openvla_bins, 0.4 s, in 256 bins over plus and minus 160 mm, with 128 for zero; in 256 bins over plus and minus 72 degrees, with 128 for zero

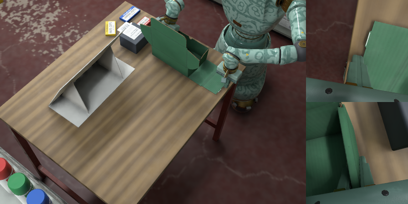R 48 -308 1916, -29 79 54, -77 -53 36, 11. L 357 -83 1789, 3 57 82, -77 -51 38, 0. Base. Camera 1459, 1 -55 -84

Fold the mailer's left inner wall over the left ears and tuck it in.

128 128 128 128 128 128 26 125 116 113 129 127 129 0 128 128 128
